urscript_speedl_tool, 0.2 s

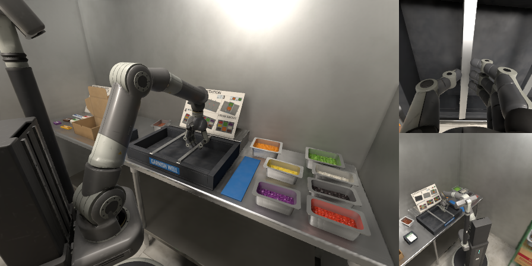R -10 469 897, -2 100 1, -87 -2 49, 15, tips 0 -20 175, 30 18 178, 0 18 178, -30 18 178. Base. Camera 572, 0 40 92, 100 -1 0

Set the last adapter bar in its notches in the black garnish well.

speedl(in_tool([0.003, 0.008, 0.004, -0.04, 0.00, 0.00]), a=5)
rq_move(254)
set_thumb([0.000, 0.000, 0.000])
set_index([0.000, 0.000, 0.000])
set_middle([0.000, 0.000, 0.000])
set_ring([0.000, 0.000, 0.000])
set_base([0.000, 0.000, 0.00])
